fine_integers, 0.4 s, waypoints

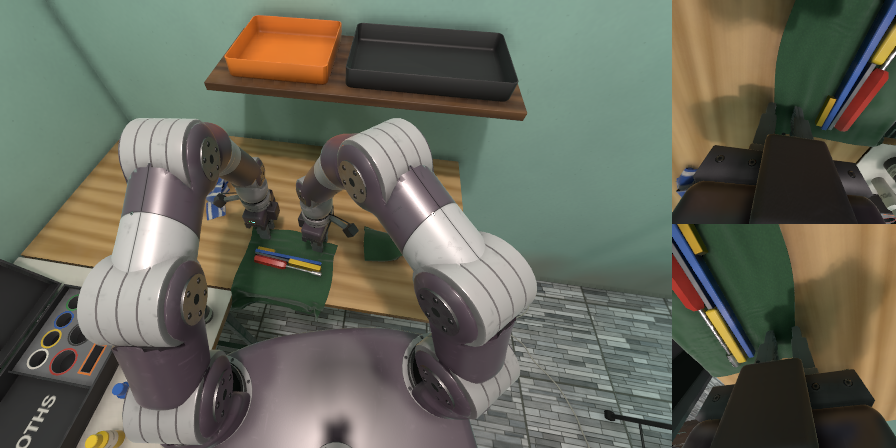R 410 -3 780, 1 0 -100, 91 -41 1, 24. L 465 139 779, -1 0 -100, -97 26 1, 24. Base. Head -6 56. Camera 14 -6 1460, 55 -6 -83, -10 -100 0
40987,-314,77954,26377,16968,118,2350,46519,13892,77922,19070,-24891,-84,2390,0,0,0,-989,9797

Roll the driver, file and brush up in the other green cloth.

41014,-351,77119,26375,16974,131,2350,46450,13875,77176,19047,-24922,-73,2390,1,6,2,-969,9790
